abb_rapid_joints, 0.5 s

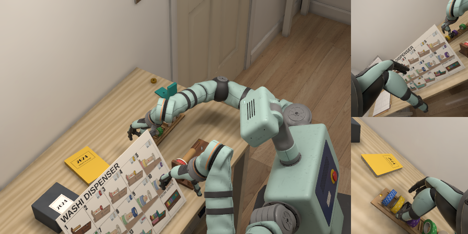R joints 110 41 -57 87 93 -114 118, 681 -35 75, 3 14 -99, 97 -25 -1, 37, tips 12 6 104, 13 73 105, 5 37 62. L joints 167 102 -77 114 165 -141 104, 405 300 316, 0 0 -100, -100 0 0, 81, tips 13 10 103, 18 -89 104, 3 -90 105. Torso joints 60. Base. Camera 92 1209 1533, 24 -67 -70, -95 -33 -1
T_ROB_R: MoveAbsJ [109.7,41.3,-57.5,86.7,92.7,-113.9,118.2], vmax, fine, tool0;
T_ROB_R: g_MoveTo 36.8;
T_ROB_R: Set_thumb [12.5,5.6,104.3];
T_ROB_R: Set_index [13.0,73.5,105.5];
T_ROB_R: Set_middle [5.0,36.5,62.2];
T_ROB_L: MoveAbsJ [166.7,102.3,-77.4,114.1,164.9,-140.9,104.5], vmax, fine, tool0;
T_ROB_L: g_MoveTo 80.6;
T_ROB_L: Set_thumb [12.7,10.4,103.3];
T_ROB_L: Set_index [17.8,-89.1,104.3];
T_ROB_L: Set_middle [3.4,-89.5,105.2];
Set_torso [59.7];
Set_base [0.0,0.0,0.0];

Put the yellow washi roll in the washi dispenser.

T_ROB_R: MoveAbsJ [105.8,40.1,-58.7,87.9,86.7,-110.0,118.4], vmax, fine, tool0;
T_ROB_R: Set_thumb [12.5,5.8,104.3];
T_ROB_R: Set_middle [5.0,36.6,62.0];
Set_base [0.0,-0.1,0.0];
